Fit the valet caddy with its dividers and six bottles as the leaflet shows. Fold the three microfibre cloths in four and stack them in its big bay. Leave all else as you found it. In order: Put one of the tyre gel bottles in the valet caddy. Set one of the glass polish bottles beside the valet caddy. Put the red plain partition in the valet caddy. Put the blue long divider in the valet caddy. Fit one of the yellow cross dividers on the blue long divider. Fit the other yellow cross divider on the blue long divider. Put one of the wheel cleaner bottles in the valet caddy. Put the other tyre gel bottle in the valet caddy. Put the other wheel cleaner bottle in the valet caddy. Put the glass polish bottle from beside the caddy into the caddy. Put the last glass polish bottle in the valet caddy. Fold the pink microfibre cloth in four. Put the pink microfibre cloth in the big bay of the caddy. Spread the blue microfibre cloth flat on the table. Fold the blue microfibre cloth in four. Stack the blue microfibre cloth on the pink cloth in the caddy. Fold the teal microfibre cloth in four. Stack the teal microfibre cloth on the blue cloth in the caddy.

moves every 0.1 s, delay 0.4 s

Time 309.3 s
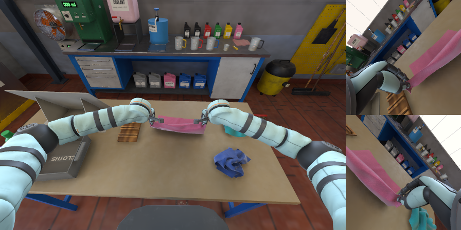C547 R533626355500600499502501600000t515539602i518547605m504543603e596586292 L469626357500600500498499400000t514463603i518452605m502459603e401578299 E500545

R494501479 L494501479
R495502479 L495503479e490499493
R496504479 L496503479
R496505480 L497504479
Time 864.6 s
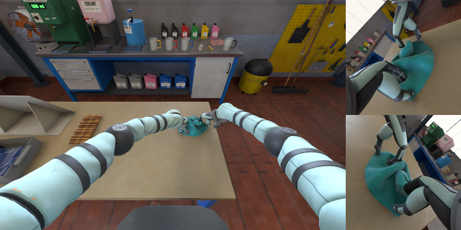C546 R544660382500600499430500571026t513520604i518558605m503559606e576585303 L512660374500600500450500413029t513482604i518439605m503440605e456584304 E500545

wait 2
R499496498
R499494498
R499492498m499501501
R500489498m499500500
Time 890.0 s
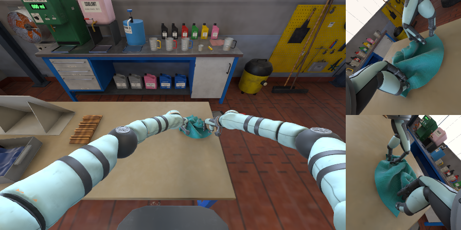C546 R547659370500600500441500581015t511525603i520553608m503553605e594579298 L512661374501600500450501413000t514463602i517452605m503455604e458584303 E500545

R500498500500503500500i499503499
R499498499i499502500
hold
hold
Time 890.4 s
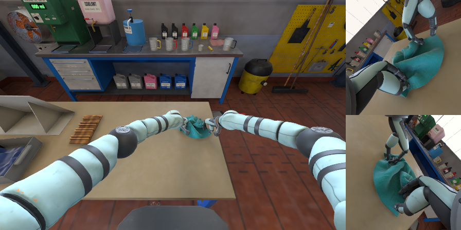C546 R547658370500600500445500583022t512522604i519556606m503556605e594578298 L512661374501600500450501413000t514463602i517452605m503455604e458584303 E500545

R499499499
R499501499
R499502499
R499502499
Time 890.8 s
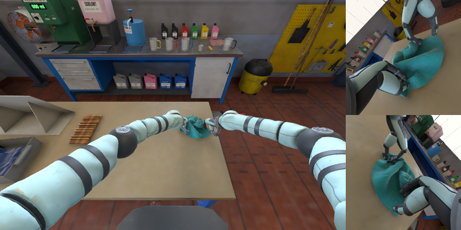C546 R547658371500600500447500585029t512519605i518560605m503560605e595578298 L512661374501600500450501413000t514463602i517452605m503455604e458584303 E500545

R499502499
R499502499500499500500
R499501499
R499500499
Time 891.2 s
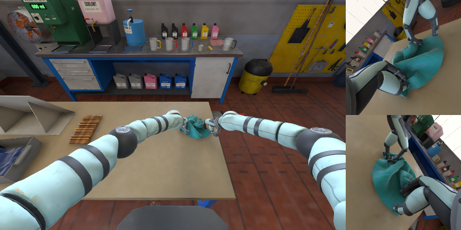C546 R547659371500600500447500585029t512519605i518560606m503560605e594579298 L512661374501600500450501413000t514463602i517452605m503455604e458584303 E500545

hold
R499499499
hold
hold
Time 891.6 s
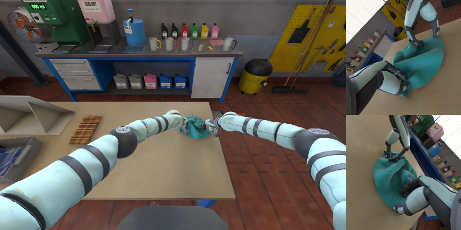C546 R547661371500600500446500584029t512519605i518560606m503560605e593580298 L512661374501600500450501413000t514463602i517452605m503455604e458584303 E500545

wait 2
R499500499501500501500
R499500498503501502500
hold
R499501499501500501500
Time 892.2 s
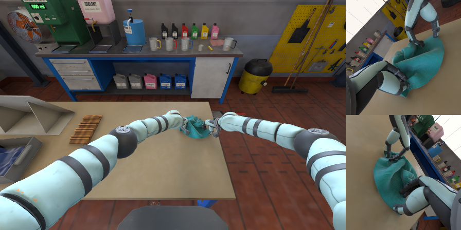C546 R547661371500600500446500584029t512519605i518560606m503560605e593580298 L512661374501600500450501413000t514463602i517452605m503455604e458584303 E500545

hold
Rt501501499
hold
Rt501503500i500497500m500497500
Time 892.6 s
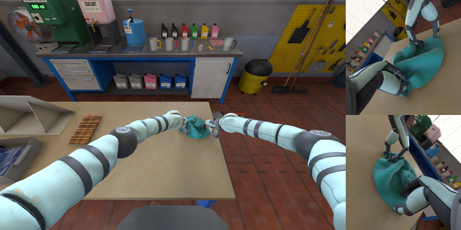C546 R547661371498600503447497585029t512519605i518560606m503560605e594581297 L512661374501600500450501413000t514463602i517452605m503455604e458585303 E500545

Rt501510498i500493498m500497499
R499501498t502522494i500485496m500493498
Rt503531487i499480492m501490496
R499501499t502521492i499487495m501492497
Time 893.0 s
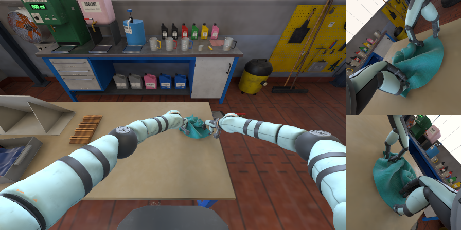C546 R547661371498600503447496585029t512519604i518560606m503560605e594581297 L512661374501600500450501413000t514463602i517452605m503455604e458585303 E500545

Rt499484505i501511503m500504502
R499499499t500484506i501508503m499506503
R499500499t500485505i501509504m499505503
Rt499493503i501504502m500500502
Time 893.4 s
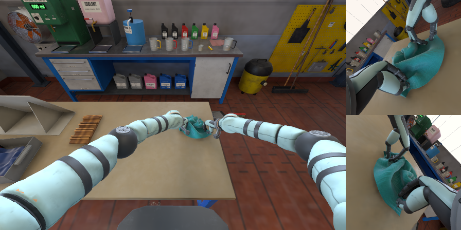C546 R547662370498600503447496585000t514540598i517546602m504551602e594581297 L512661374501600500450501413000t514463602i517452605m503455604e458584303 E500545

Rt500500501i500501500m500500501
Rt501511497i500494498m500497499
Rt502519492i499488495m500494497
Rt502519491i499487495m500493497
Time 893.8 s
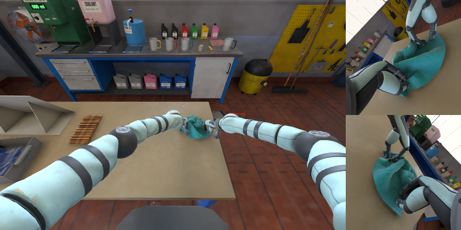C546 R547661371498600503447496585009t513531602i517552604m503554604e594581297 L512661374501600500450501413000t514463602i517452605m503455604e458585303 E500545

Rt503521488i499485493m500492497
Rt503516491i500487494
R500501499t504514493i500487495
R499499499t501485506i502503503m500504503 L499498499
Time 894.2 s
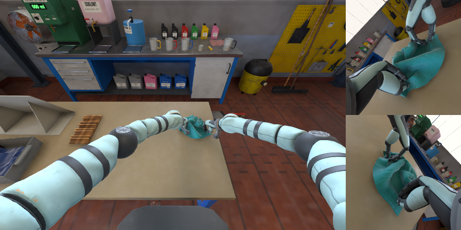C546 R547662371498600503447496585000t514540600i517547603m503549603e594581297 L512661374501600500450501413000t514463602i517452605m503455604e458585303 E500545

Rt501495503i500501501m501502502
Rt503508497i500493497m501497500
Rt504523489i500487494m501492497
Rm500493497
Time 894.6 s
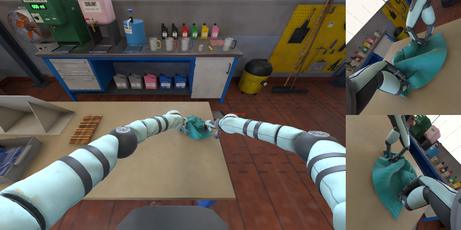C546 R547662371498600503447496585000t512543599i517547603m503546602e594581297 L512661374501600500450501413000t514463602i517452605m503455604e458584303 E500545

Rt503514493i499490496m500496498
Rt500485504i499505502m499506502
hold
Ri499506503m500505502
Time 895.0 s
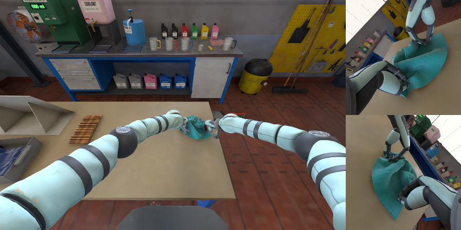C546 R547662371498600503447496585000t512543600i518546603m504545603e594581296 L512661374500600500450500413000t514463602i517452605m503455604e458584303 E500545

Rt500492502
Rt500492502i500506502m500502501
Rt500493502m500502501
Rt500493502i500506501m500502501
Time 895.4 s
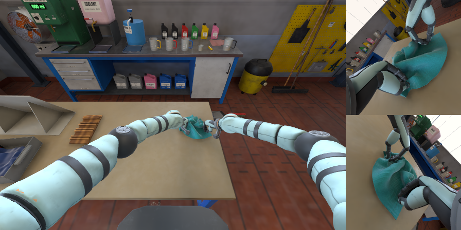C546 R547661371498600503447496585000t512536602i518547604m503548604e594581297 L512661374500600500450500413000t514463602i517452605m503455604e458584303 E500545

Rt500492502i500506501
Rt500494502i500502501m500500501
R500500498t501503500i500496499m500498500
R500498498500500500500t502512496i500490496m500496498
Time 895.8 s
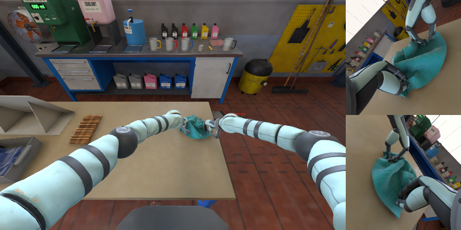C546 R547661371497600503447496585005t513532603i517549605m503550605e594581297 L512661374500600500450500413000t514463602i517452605m503455604e459584303 E500545

R499496498t501510497i500492497
R499494498501500500500t500501499i500499499m500500499
R499493497t499491502i500506502m500505502
R500494496501500501500i500505502m500504502
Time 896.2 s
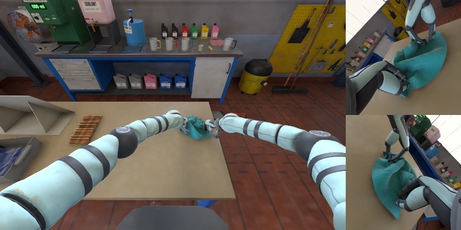C546 R547661371498600503447496585001t513534603i517547604m503548605e595581296 L512661374500600500450500413000t514463602i517452605m503455604e459584303 E500545

R500495496502500501500t500490502i501507501m500506501
R499496495t500497501i500502500m500501500
R499497495502500501500t500495500i500504500m500504500
R500498495t500499500i500501500m500501500
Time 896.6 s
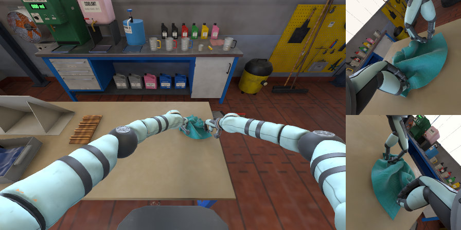C546 R547659370497600504447495585007t513531604i517549605m503550605e596580295 L512661374500600500450500413000t514463602i517452605m503455604e458584303 E500545

R500498495501500501500t500496500i500503500m500503500
R500498495502500501500
Rt500498500
hold
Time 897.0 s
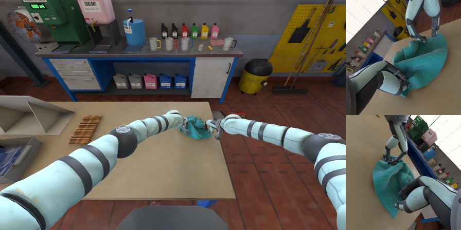C546 R548659368496600507447492584016t513525604i517553605m503554605e598581293 L512661374500600500450500413000t514463602i517452605m503455604e458584303 E500545

hold
R498499498
R498500498
R499502498
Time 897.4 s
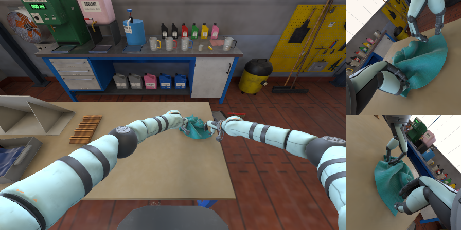C546 R548658368495599509447490584020t513523604i518555605m503556605e600581292 L512661374500600500450500413000t514463602i517452605m503455604e458584303 E500545

R499503499
R499502499
R499502499
R498501498
R498501498
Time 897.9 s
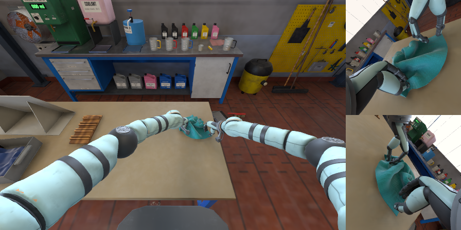C546 R548660367495599509447490584020t513523604i518555605m503556605e599582292 L512661374500600500450500413000t514463602i517452605m503455604e458584303 E500545

hold
hold
hold
R499501500t501497500i500502500m500502500
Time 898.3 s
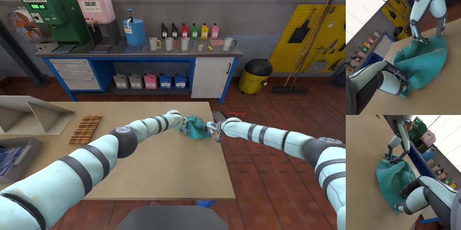C546 R548661367495599509447490584019t512524604i518555605m503556605e599583292 L512661374500600500450500413000t514463602i517452605m503455604e458584303 E500545

R498501501500500501500t502495500i500503500m500503500
R498501501t501494500i500504500m500504500
R498501501t502495501
R498501501t502493501i500504500m500503500
R498501500501500500500t502493501m500503500
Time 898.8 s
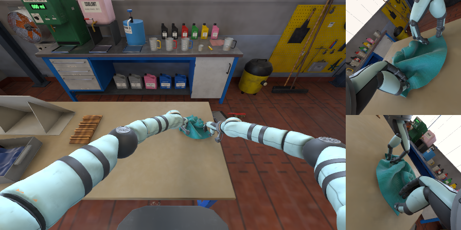C546 R547661368495599509447490584021t512522604i518556605m503556605e599583293 L512661374500600500450500413000t514463602i517452605m503455604e458584303 E500545

R498502500t502492500i500504500m500504500
R498502501
R498502501t502491500i500504500m500504500
R498502500t501492500
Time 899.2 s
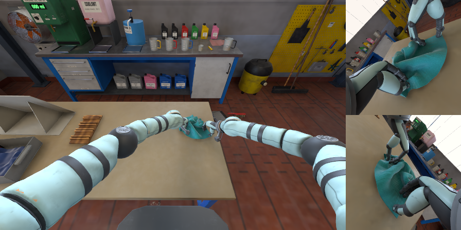C546 R547660369494599509447490584030t513518604i518560605m503560605e598582294 L512661374500600500450500413000t514463602i517452605m503455604e458584303 E500545

R498502500t501491500i500504500m500504500
R498502500t501491501
hold
hold
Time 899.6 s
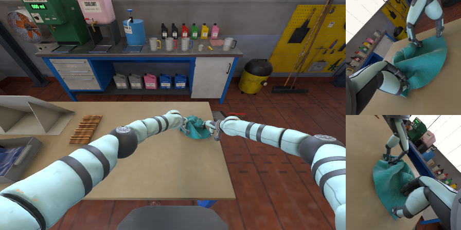C546 R547660370494599509447489584039t513513604i518565605m503565605e597582294 L512661374500600500450500413000t514463602i517452605m503455604e459584303 E500545

R500503498
Rt502496500
Rt501503500i500497500m500498500
Rt501511499i500493499m500496499
Rt501519498i500489499m500494499
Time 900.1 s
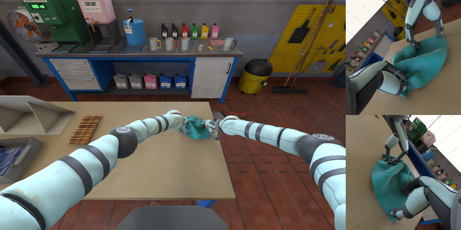C546 R546660371494599509447489584047t513508605i518568605m503568605e596582295 L512661374500600500450500413000t514463602i517452605m503455604e459584303 E500545

Rt501516498m500495499
Rt500508499m500495500
Ri500497500m500495500
Rt499498501i500499500m500497500
Rt499497501m500498500
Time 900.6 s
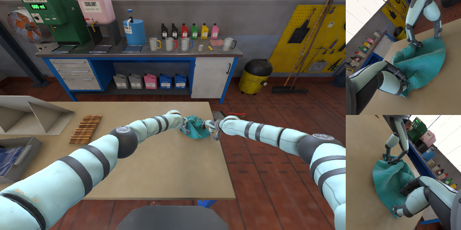C546 R546661371494599509447490584025t514523603i518558604m503563604e596582295 L512661374500600500450500413000t514463602i517452605m503455604e458584303 E500545

Rt499487502i500510501m500507501
Rt499482502i500512501m500509501
Rt499480502
Rt500481501m500504500
Rt500484500 L499499498
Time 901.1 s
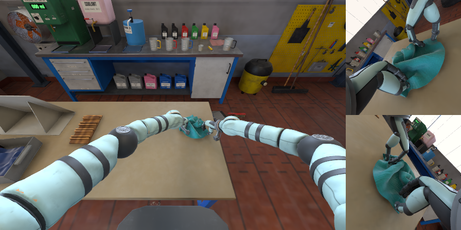C546 R546661371494599509447489584020t513525603i518556604m503558604e596583295 L512661374500600500450500413000t514463602i517452605m503455604e458584303 E500545

Rt501487499
hold
R500503498499500499500t501494499
R500503498495500497500t501496500
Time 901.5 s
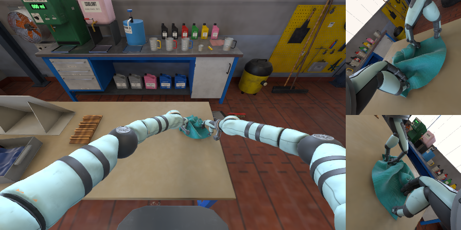C546 R546660371494599509447489584044t512511605i518567605m503567605e596582295 L512661374500600500450500413000t514463602i517452605m503455604e459584303 E500545

R500502499493500496500t501499500
Rt501500501
Rt500502501
Rt500504501
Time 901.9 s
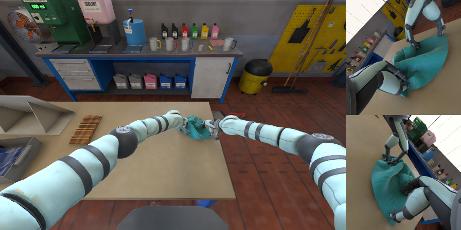C546 R546660371495600508447491584051t512504604i518567605m503567605e596582295 L512661374500600500450500413000t514463602i517452605m503455604e459584303 E500545

Rt500505500
R499501499t500506500
Rt500507500
Rt500507500
